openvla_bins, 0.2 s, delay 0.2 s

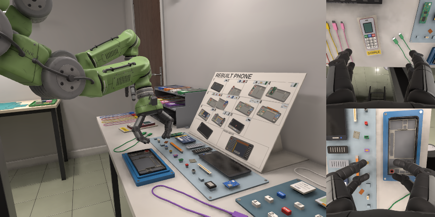R -24 107 722, 24 97 -9, -91 19 -36, 56, tips 18 -37 139, 18 35 137, -18 35 137, -18 -36 138. L -139 -60 1005, 5 98 20, 36 16 -92, 126, tips 18 74 147, 18 -74 147, -18 -74 147, -18 74 147. Base. Camera 303, -5 -98 -19

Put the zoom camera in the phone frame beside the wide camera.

132 130 131 131 128 131 65 128 129 128 128 123 128 128 123 128 128 134 128 128 128 128 128 128 128 255 128 128 128 128 128 128 128 128 128 128 128 128 128 128 128
